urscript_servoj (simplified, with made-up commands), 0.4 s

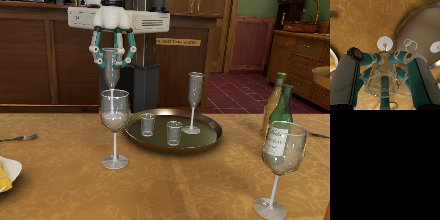R joints -45 23 119 -1 37 -51, 382 324 239, 1 0 -100, -12 99 0, 40, tips 0 -27 145, 24 -8 145, 15 22 145, -17 24 145, -28 -9 146. Torso joints 793. Camera 972 845 387, -81 -47 -34, -52 85 6
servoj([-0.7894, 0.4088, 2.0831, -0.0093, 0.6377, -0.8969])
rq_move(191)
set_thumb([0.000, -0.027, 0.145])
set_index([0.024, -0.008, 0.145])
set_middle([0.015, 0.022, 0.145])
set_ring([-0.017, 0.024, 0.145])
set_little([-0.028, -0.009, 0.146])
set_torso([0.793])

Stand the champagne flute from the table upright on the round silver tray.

servoj([-0.9738, 0.2713, 2.2216, -0.0006, 0.6380, -0.9089])
rq_move(215)
set_thumb([0.000, -0.007, 0.134])
set_index([-0.001, 0.004, 0.129])
set_middle([-0.001, -0.003, 0.128])
set_ring([-0.002, -0.002, 0.129])
set_little([0.003, 0.001, 0.127])
